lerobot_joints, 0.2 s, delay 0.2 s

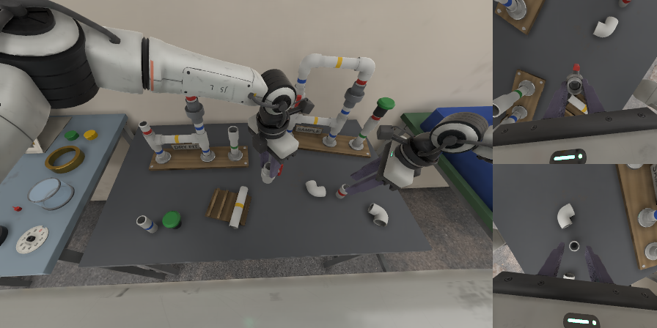R joints 98 79 -119 114 -92 56 -21, 406 -338 87, 15 21 -97, 81 -58 0, 48. L joints 100 -3 -114 78 -76 65 19, 448 -82 121, 4 -6 -100, -85 -53 0, 33. Torso joints 365. Base. Head -2 54. Camera 143 -3 573, 58 -2 -81, -4 -100 0
{"right_j1.pos": 98.4, "right_j2.pos": 78.9, "right_j3.pos": -119.2, "right_j4.pos": 114.0, "right_j5.pos": -91.6, "right_j6.pos": 56.1, "right_j7.pos": -21.0, "right_grip.pos": 38, "left_j1.pos": 99.7, "left_j2.pos": -3.4, "left_j3.pos": -113.6, "left_j4.pos": 78.4, "left_j5.pos": -76.3, "left_j6.pos": 64.7, "left_j7.pos": 19.5, "left_grip.pos": 26, "t1.pos": 364.6, "forward.pos": 0.0, "left.pos": 0.0, "turn_left.pos": 0.0, "pan.pos": -2.2, "tilt.pos": 54.4}

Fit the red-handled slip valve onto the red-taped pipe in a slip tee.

{"right_j1.pos": 98.4, "right_j2.pos": 78.9, "right_j3.pos": -119.2, "right_j4.pos": 114.1, "right_j5.pos": -91.7, "right_j6.pos": 56.1, "right_j7.pos": -20.9, "right_grip.pos": 38, "left_j1.pos": 102.1, "left_j2.pos": 7.3, "left_j3.pos": -111.3, "left_j4.pos": 86.0, "left_j5.pos": -75.8, "left_j6.pos": 67.7, "left_j7.pos": -1.5, "left_grip.pos": 0, "t1.pos": 364.6, "forward.pos": 0.0, "left.pos": 0.0, "turn_left.pos": 0.0, "pan.pos": -2.2, "tilt.pos": 54.4}
